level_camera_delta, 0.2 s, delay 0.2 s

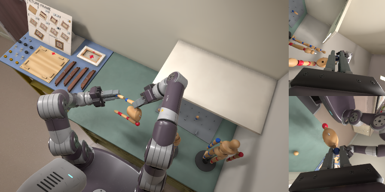R -27 832 368, -68 72 -9, -61 -63 -47, 20. L -128 887 444, 98 -16 8, -17 -92 35, 15. Base. Camera 1284, 0 90 44, 100 0 0

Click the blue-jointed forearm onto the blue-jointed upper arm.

R500500500500500500480 L507496495500500500485 B500500500
